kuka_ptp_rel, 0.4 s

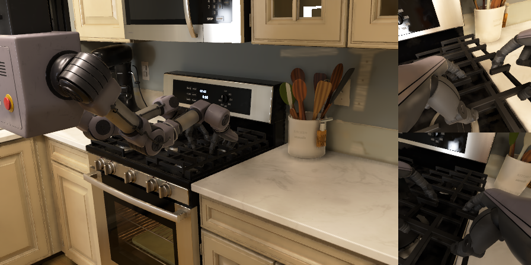R joints 41 -16 59 6 -60 13, 695 -35 93, -1 44 -90, 100 2 -1, 64, tips 15 9 124, 24 88 125, 5 88 126, -12 43 56, -28 40 51. L joints 39 -13 62 8 -62 13, 693 66 93, -1 -44 -90, -100 -1 2, 64, tips 15 -10 125, 24 -90 127, 5 -88 126, -12 -43 55, -28 -40 51. Torso joints 582. Base. Camera -511 -1187 651, 66 69 -28, 71 -70 -5

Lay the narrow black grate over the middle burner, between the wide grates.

R: PTP_REL {A1 0.23, A2 -0.34, A3 -0.55, A4 -0.18, A5 0.42, A6 0.23}
R: GRIP(49.8)
L: PTP_REL {A1 0.09, A2 0.41, A3 0.12, A4 0.27, A5 -0.23, A6 -0.21}
L: GRIP(48.9)
SET_base({forward 3.0, left 24.6, turn_left -0.03})
